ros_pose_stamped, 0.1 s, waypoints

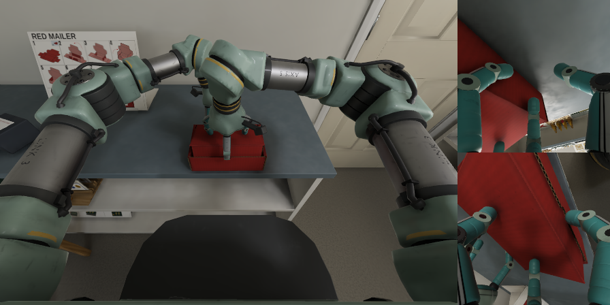R 474 5 903, 25 0 -97, -48 87 -12, 98, tips 0 -60 147, 46 27 147, -50 30 147. L 617 12 860, -1 -31 -95, 100 -1 -1, 60, tips 0 38 146, 32 -20 146, -32 -19 146. Base. Head 0 49. Camera 105 0 1267, 66 0 -75, 0 -100 0
right_pose: {position: {x: 0.4742, y: 0.0050, z: 0.9025}, orientation: {x: -0.256, y: 0.958, z: -0.032, w: 0.124}}
right_gripper: {position: 0.0983}
right_thumb: {thumb_x: 0.0000, thumb_y: -0.0603, thumb_z: 0.1471}
right_index: {index_x: 0.0456, index_y: 0.0269, index_z: 0.1466}
right_middle: {middle_x: -0.0497, middle_y: 0.0301, middle_z: 0.1468}
left_pose: {position: {x: 0.6171, y: 0.0119, z: 0.8602}, orientation: {x: 0.703, y: 0.694, z: -0.114, w: 0.107}}
left_gripper: {position: 0.0597}
left_thumb: {thumb_x: 0.0000, thumb_y: 0.0380, thumb_z: 0.1461}
left_index: {index_x: 0.0322, index_y: -0.0202, index_z: 0.1463}
left_middle: {middle_x: -0.0325, middle_y: -0.0187, middle_z: 0.1464}
base: {forward: 0.0000, left: 0.0000, turn_left: 0.000}
head: {pan: 0.001, tilt: 0.849}

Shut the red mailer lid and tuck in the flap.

right_pose: {position: {x: 0.4682, y: 0.0050, z: 0.8985}, orientation: {x: -0.256, y: 0.962, z: -0.028, w: 0.094}}
right_gripper: {position: 0.1079}
right_thumb: {thumb_x: 0.0000, thumb_y: -0.0592, thumb_z: 0.1462}
right_index: {index_x: 0.0514, index_y: 0.0298, index_z: 0.1462}
right_middle: {middle_x: -0.0559, middle_y: 0.0353, middle_z: 0.1457}
left_pose: {position: {x: 0.6165, y: 0.0111, z: 0.8609}, orientation: {x: 0.701, y: 0.696, z: -0.114, w: 0.108}}
left_gripper: {position: 0.0591}
left_index: {index_x: 0.0318, index_y: -0.0222, index_z: 0.1458}
left_middle: {middle_x: -0.0328, middle_y: -0.0189, middle_z: 0.1465}
base: {forward: 0.0002, left: 0.0000, turn_left: 0.000}
head: {pan: 0.005, tilt: 0.846}
